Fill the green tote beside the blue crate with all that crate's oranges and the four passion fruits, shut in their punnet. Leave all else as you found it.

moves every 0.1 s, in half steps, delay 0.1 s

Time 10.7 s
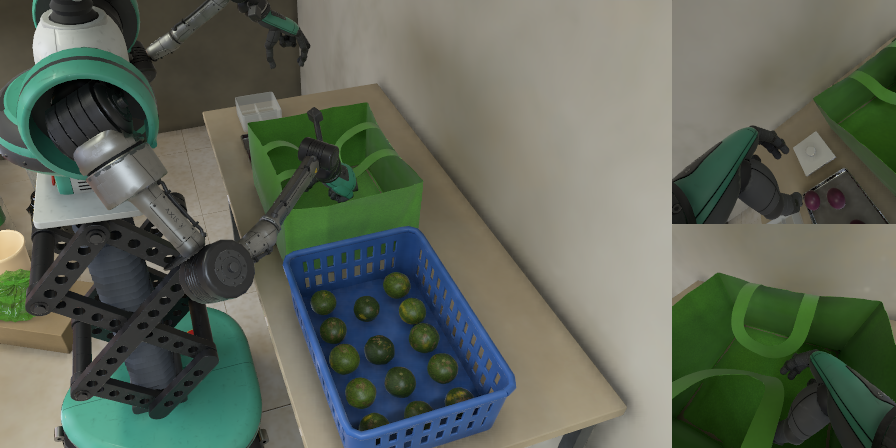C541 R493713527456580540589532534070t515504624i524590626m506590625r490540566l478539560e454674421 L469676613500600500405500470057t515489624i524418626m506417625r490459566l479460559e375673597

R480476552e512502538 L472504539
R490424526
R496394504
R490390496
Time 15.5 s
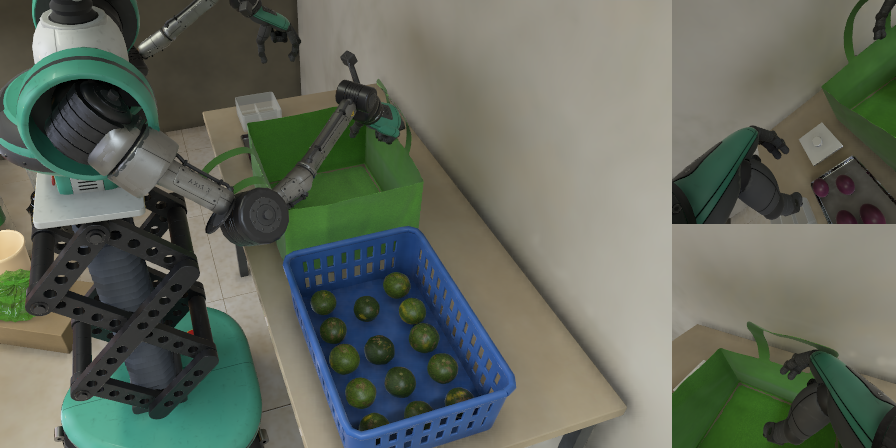C541 R523687548473584547593510535070t515504624i524590626m506590625r490540566l478539560e467666446 L464677620500600500405500470057t515489624i524418626m506417625r490459566l479460559e370672597

R592490533508500483500
R559496519
hold
R501502499500502497500
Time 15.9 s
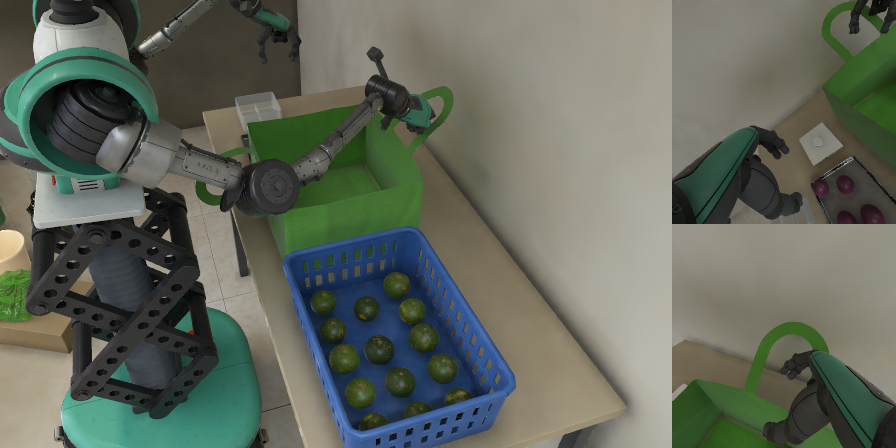C541 R539686554480585549593501536070t515504624i524590626m506590625r490540566l478539560e471659456 L464677620500600500405500470057t515489624i524418626m506417625r490459566l479460559e370672597

R499500499
R500500500
hold
hold
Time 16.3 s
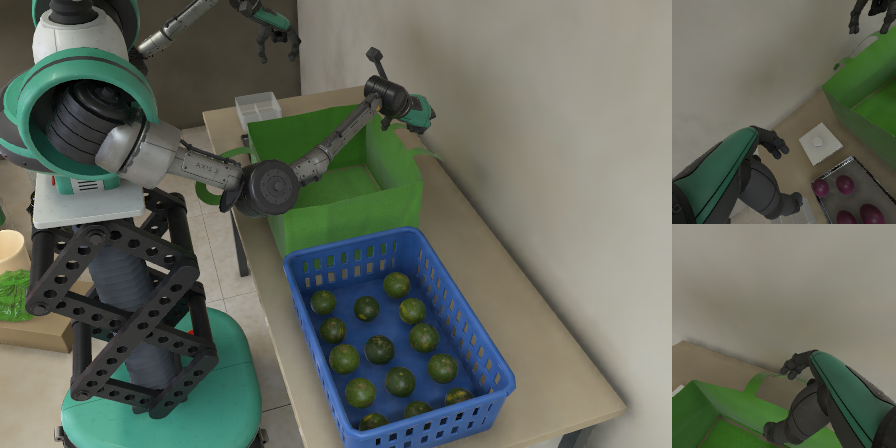C541 R539686554481585549594500535070t515504624i524590626m506590625r490540566l478539560e471659456 L464677620500600500405500470057t515489624i524418626m506417625r490459566l479460559e370672597

hold
hold
hold
hold
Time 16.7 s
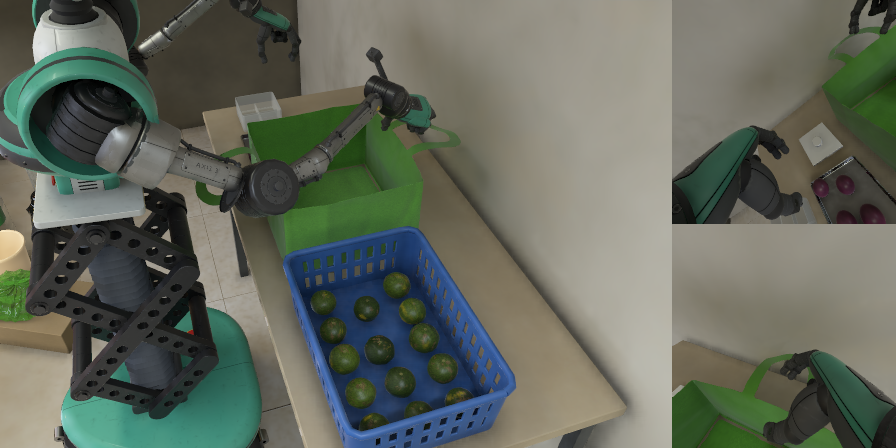C541 R539686554482585550594500535070t515504624i524590626m506590625r490540566l478539560e471659456 L464677620500600500405500470057t515489624i524418626m506417625r490459566l479460559e370672597

hold
hold
hold
hold
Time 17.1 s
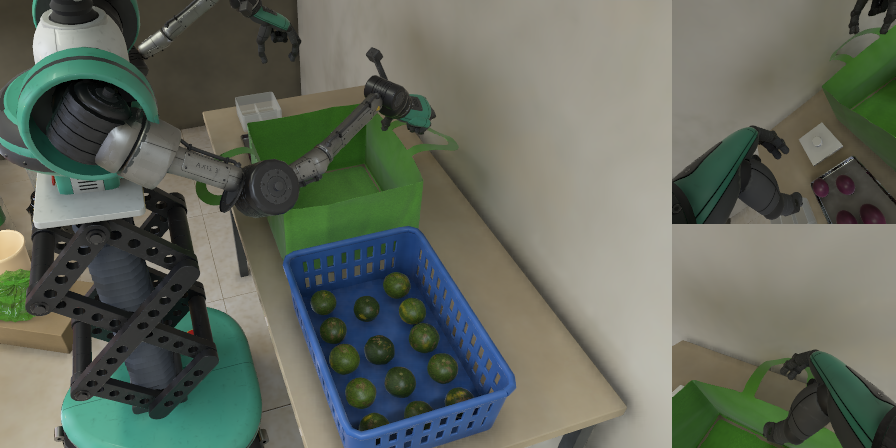C541 R539686554482585549594500535070t515504624i524590626m506590625r490540566l478539560e471659456 L464677620500600500405500470057t515489624i524418626m506417625r490459566l479460559e370672597

hold
hold
hold
hold
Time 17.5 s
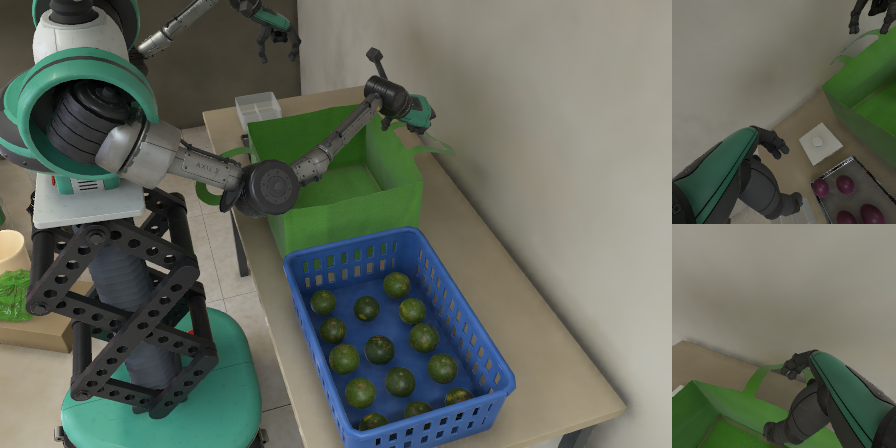C541 R539686554482585549594500535070t515504624i524590626m506590625r490540566l478539560e471659456 L464677620500600500405500470057t515489624i524418626m506417625r490459566l479460559e370672597

hold
hold
hold
R494496468
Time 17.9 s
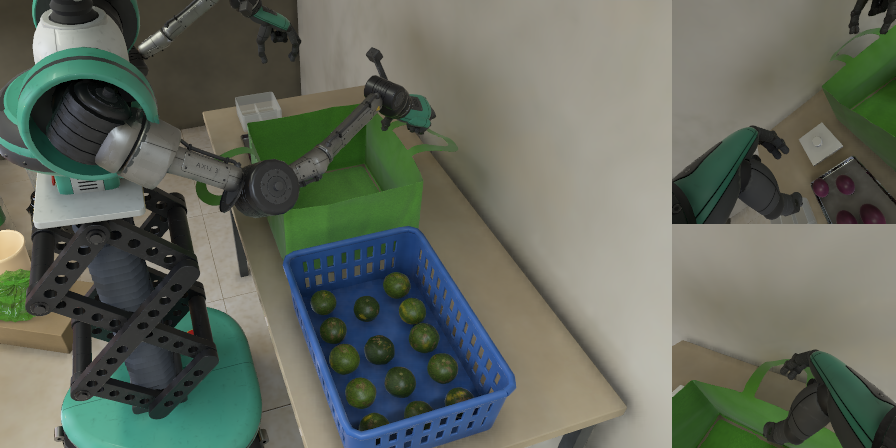C541 R539686554482585549594500535070t515504624i524590626m506590625r490540566l478539560e471659456 L464677620500600500405500470057t515489624i524418626m506417625r490459566l479460559e370672597

R486492433
R482488407494500497500e493520413
R481486399488500495500e495510411
R480486398480500495500e493502415
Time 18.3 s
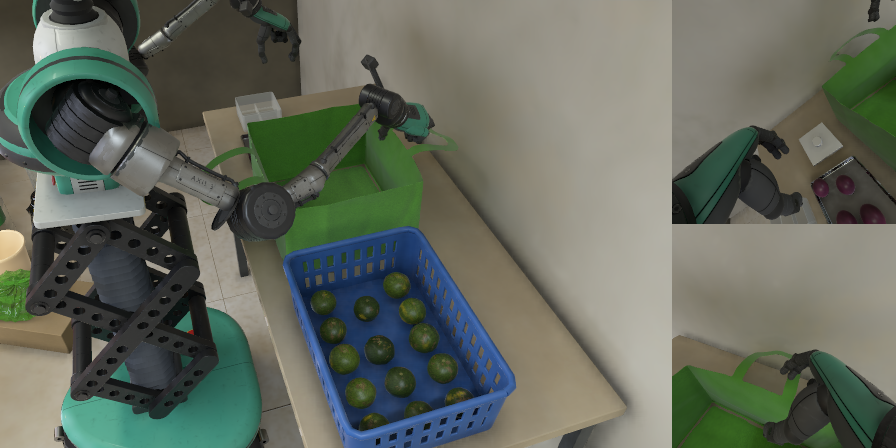C541 R536684536484587546594499534070t515504624i524590626m506590625r490540566l478539560e470663440 L464677620500600500405500470057t515489624i524418626m506417625r490459566l479460559e370672597

R480488398474502493500e495494422
R483490397468502490500
R481494396466502490500
R481494396466502490500
